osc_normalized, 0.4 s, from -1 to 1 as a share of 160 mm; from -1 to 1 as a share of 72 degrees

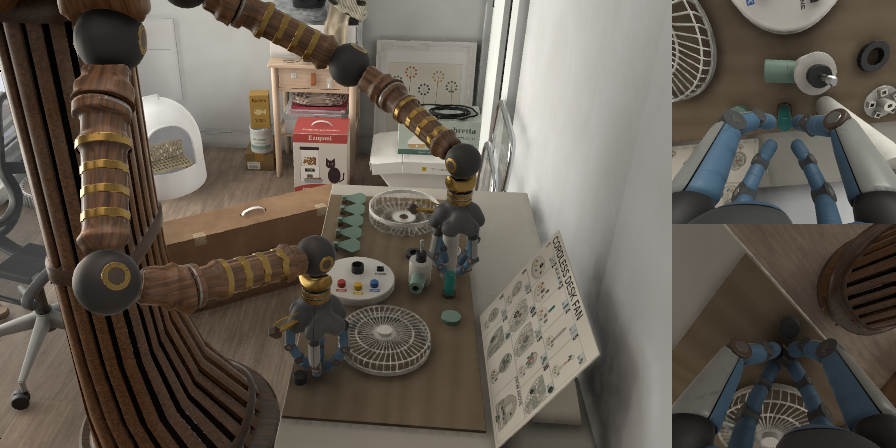R 464 -308 822, 0 0 -100, -2 100 0, 22, tips 0 -20 179, 21 0 179, 0 21 179, -21 0 179. L 764 10 892, 0 0 -100, -62 78 0, 37, tips 0 28 179, 29 0 179, 0 -28 179, -29 0 179. Base. Camera 623 -1470 1886, -9 85 -52, 99 10 0

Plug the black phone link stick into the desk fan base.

[0.000, 0.000, 0.000, 0.000, 0.000, 0.000, 0.84, 0.000, 0.002, -0.003, -0.042, 0.000, 0.002, 0.000, -0.003, -0.003, 0.037, 0.000, 0.002, 0.000, 0.000, 0.000, 0.000, 0.000, 0.000, 0.61, 0.000, 0.000, 0.000, 0.000, 0.000, 0.000, 0.000, 0.000, 0.000, 0.000, 0.000, 0.000, 0.000, 0.000, 0.000]
